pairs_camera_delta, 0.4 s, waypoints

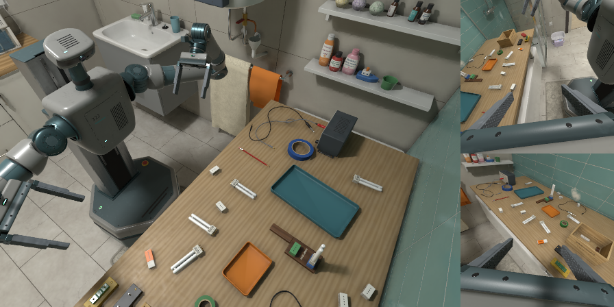R -433 183 696, 76 37 54, 8 76 -64, 128. L -175 -256 1084, -20 98 5, -90 -21 38, 128. Base. Camera 884, 0 -65 -76

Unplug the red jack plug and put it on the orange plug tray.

R: position x=-1 y=+0 z=+0 rotation rx=-0.1 ry=+0.0 rz=+0.0 | L: position x=+0 y=+0 z=+0 rotation rx=-0.1 ry=+0.0 rz=+0.0 | base forward=+93 left=-1 turn_left=-0.3
